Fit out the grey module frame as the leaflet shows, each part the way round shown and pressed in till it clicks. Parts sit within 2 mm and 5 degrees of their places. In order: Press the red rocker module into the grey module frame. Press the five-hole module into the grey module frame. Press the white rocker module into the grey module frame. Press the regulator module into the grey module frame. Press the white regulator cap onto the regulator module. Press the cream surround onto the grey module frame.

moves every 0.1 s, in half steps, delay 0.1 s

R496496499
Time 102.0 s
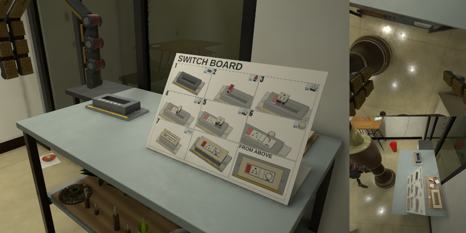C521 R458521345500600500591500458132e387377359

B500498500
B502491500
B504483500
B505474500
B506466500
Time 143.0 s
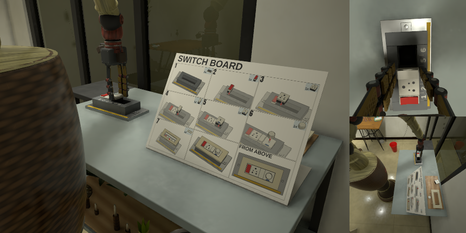C521 R443577516500600500441500419051e432429446

R499486497
R501478498
R501476498
R501482496
hold
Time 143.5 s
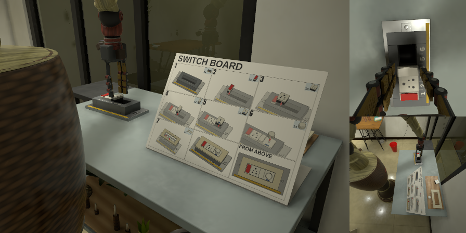C521 R443574516500600500441500419051e432427445

R501494498
R501496498500500500480
hold
hold
hold
hold
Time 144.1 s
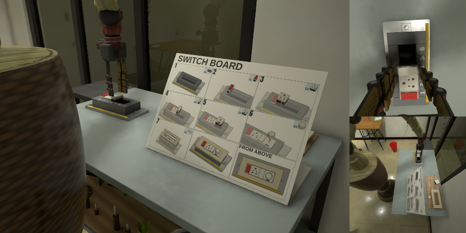C521 R443573516500600500441500419046e432426445

hold
hold
R501502498
R501510498
R499514496
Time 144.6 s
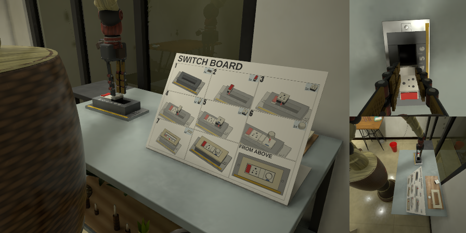C521 R443573516500600500441500419031e432427445

R499514496
R500520494
R500522494
R500524494
R500516494
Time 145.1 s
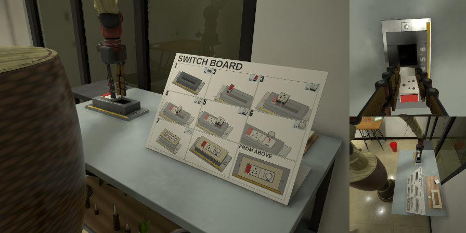C521 R443576516500600500441501419031e432429446

R500516494
R500514494
R500506494
R499496496
R499488496
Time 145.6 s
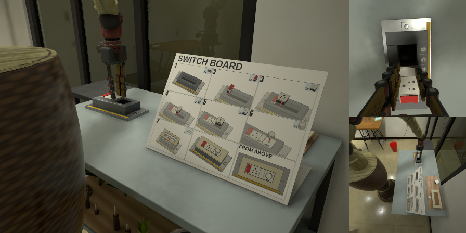C521 R443576516500600500441501419031e432430446

R499484496
R502484494
hold
hold
hold
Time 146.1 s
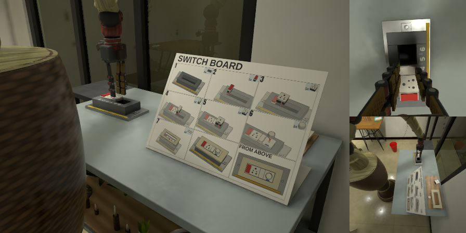C521 R443574516500600500441500419031e432427445

hold
hold
R503492497500498500527
R508488494500496500500
R523486493500488500500
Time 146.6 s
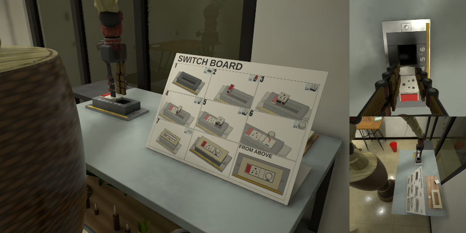C521 R443574516500600500442500419031e432427445

R542486489500480500500
R568490485500468500500
R591494482499458502500
R611496479499448502500
R622496476502442501500
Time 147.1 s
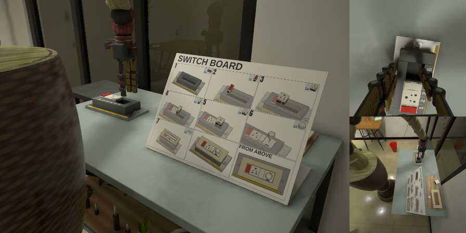C521 R457572513500600500462500408051e440426443

R626496471501440498500
R626496471501440498500
R627496476500438500500
R627498476500438500500
R627498474501438498500
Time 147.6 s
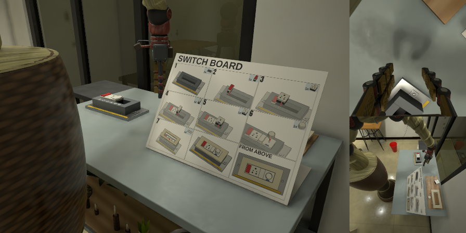C521 R490572507499600500516500401058e459430438

R628498472501438498500
R627496474501438498500
R627496474501440498500
R625496475501440498500
R620498476501442498500
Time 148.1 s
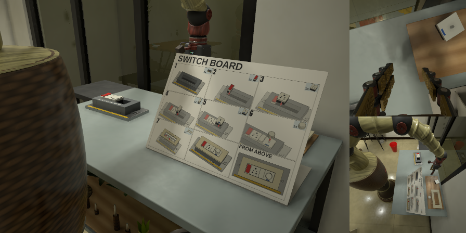C521 R525572501499600500566500425058e477438433

R606500479501448498500
R589502482501456498500
R562506485501468498500
R539510490501478498500
R518512496501488498500
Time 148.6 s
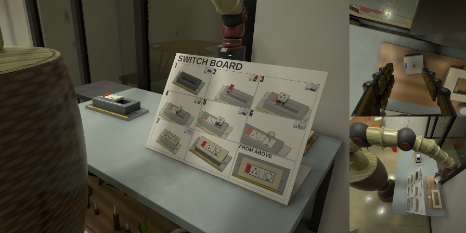C521 R551573496499600500592501460058e490451428

R505510498
R499506497
R498500499
hold
hold
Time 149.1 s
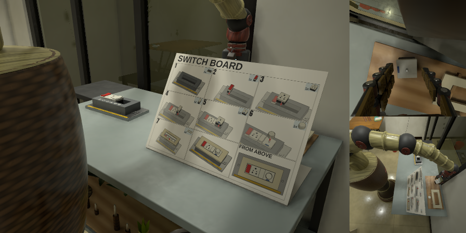C521 R554576496499600500594500465058e492456428

hold
hold
R494496498
R492496499
R492496499
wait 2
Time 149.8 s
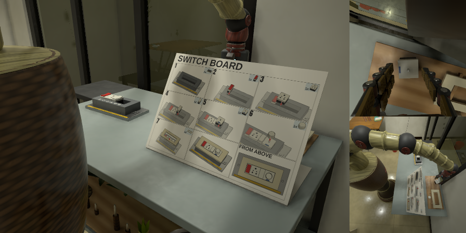C521 R553577496500600500594500465058e491456428

R498502495
R498510495
R498518495
R496518499
R494514498
R496506499
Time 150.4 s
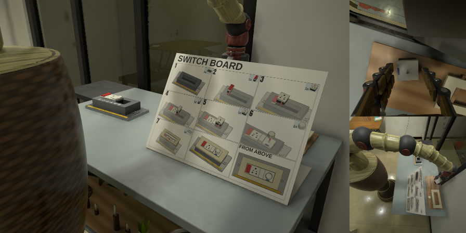C521 R554580495499600500594500465058e491459428

hold
R497496497
hold
hold
R496496499501500498477
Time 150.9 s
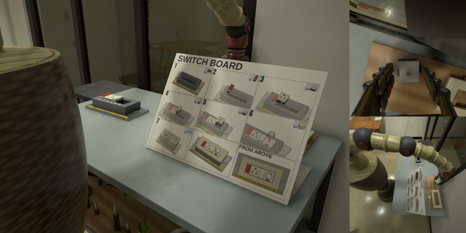C521 R554582495500600500594500465058e492460428

hold
hold
hold
hold
hold
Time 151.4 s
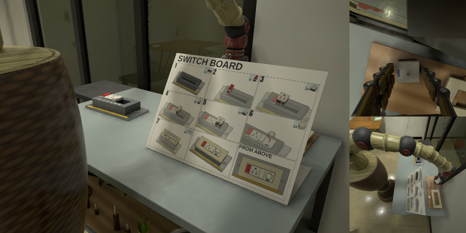C521 R554582496500600500594500465054e491459428

hold
hold
hold
hold
hold
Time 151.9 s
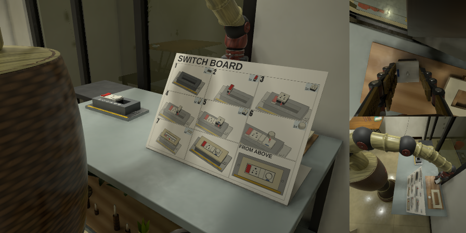C521 R554582496500600500594500465045e491459428

hold
R497486497
R494472498
R489444501500496500500
R475424504500490500500
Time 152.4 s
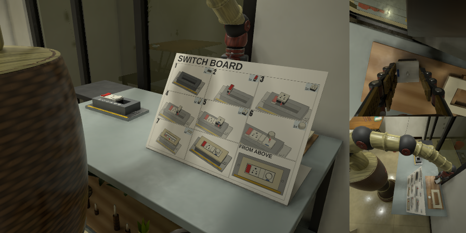C521 R553580495500600500594500465045e491457428

R452422509500482500500
R428442513499474502500
R401468519499464502500
R384486524500458500500
R371496524500452500500
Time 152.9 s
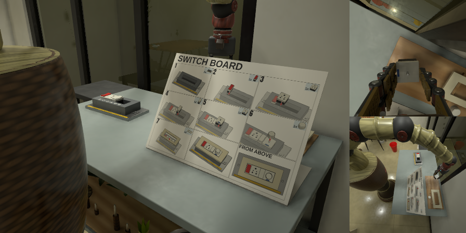C521 R539565498500600501599500484045e483438429

R365496524499450502500
R362494520499450502500
R360494520499450502500
R361494518500450500500
R361496516500450500500
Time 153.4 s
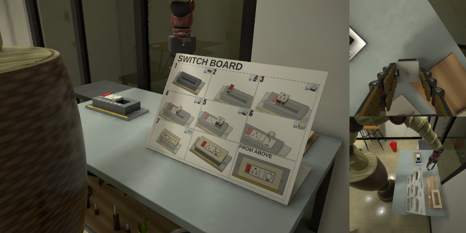C521 R504565505501600500596499529045e465427435

R359496515499450502500
R362496514499452502500
R370498510499454502500
R381498508499458502500
R405500506501466503500
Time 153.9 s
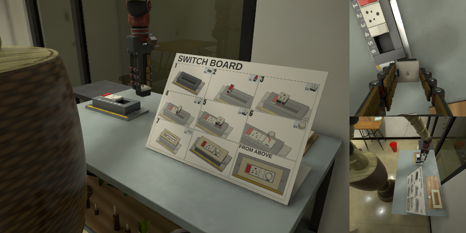C521 R467565509501600500574499568045e445420439

R431502504501476503500
R460504501499486502500
R481504500499492502500
hold
R501498498
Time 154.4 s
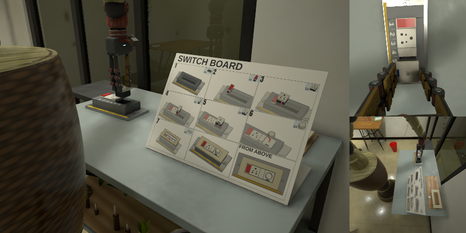C521 R450567511501600500558500581045e436420441

hold
R499496496
hold
hold
hold
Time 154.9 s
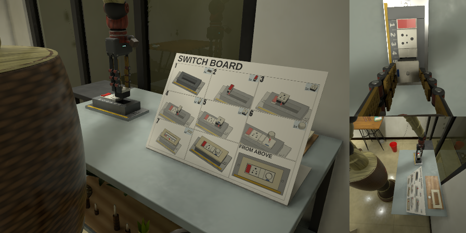C521 R450567511500600500558500581045e436420441

hold
R503496497
R506496496
R505496498
R503496497
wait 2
R501504498
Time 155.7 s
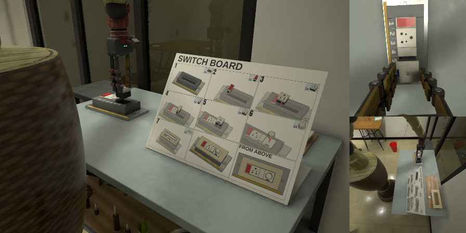C521 R451567511500600500558500581045e436420441

R499512497
R499520496
R499520496
R501522496
R503518497
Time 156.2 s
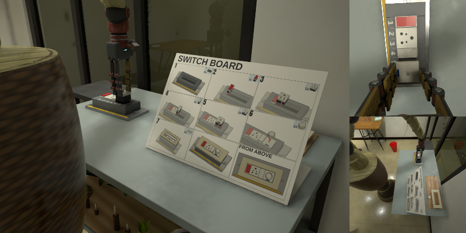C521 R450572510500600500558500581045e436423442

R503516497
R501514496
R499516496
R501514496
R501514496
